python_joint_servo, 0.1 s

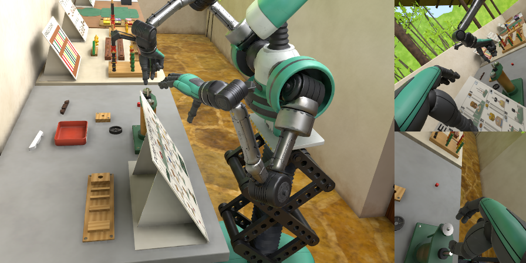R joints 144 14 -133 88 125 -105 157, 472 -151 1057, -1 2 -100, -32 -95 -1, 44, tips 15 17 124, 23 76 125, 6 76 125, -10 40 66, -22 39 59. L joints 30 26 25 129 92 -94 -20, 410 206 1118, 31 -52 -80, -41 69 -60, 96, tips 15 12 123, 21 -106 124, 4 -106 125, -13 -107 122, -28 -104 102. Torso joints 230. Base. Camera 578 1174 1536, -20 -86 -46, -98 19 7
right.servo_j([2.515, 0.248, -2.327, 1.545, 2.182, -1.824, 2.735])
right.gripper.move(0.044)
right.move_thumb(0.015, 0.017, 0.124)
right.move_index(0.023, 0.076, 0.125)
right.move_middle(0.006, 0.076, 0.125)
right.move_ring(-0.010, 0.040, 0.066)
right.move_little(-0.022, 0.039, 0.059)
left.servo_j([0.515, 0.462, 0.442, 2.250, 1.601, -1.645, -0.355])
left.gripper.move(0.096)
left.move_thumb(0.015, 0.012, 0.123)
left.move_index(0.021, -0.106, 0.124)
left.move_middle(0.004, -0.106, 0.125)
left.move_ring(-0.013, -0.107, 0.122)
left.move_little(-0.028, -0.104, 0.102)
torso.move(0.230)
base.move(0.000, 0.000, 0.000)

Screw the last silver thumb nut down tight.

right.servo_j([2.579, 0.285, -2.276, 1.699, 2.017, -1.724, 2.498])
right.move_index(0.024, 0.076, 0.125)
right.move_middle(0.006, 0.076, 0.126)
right.move_little(-0.021, 0.039, 0.059)
left.servo_j([0.519, 0.464, 0.441, 2.251, 1.601, -1.644, -0.352])
torso.move(0.229)
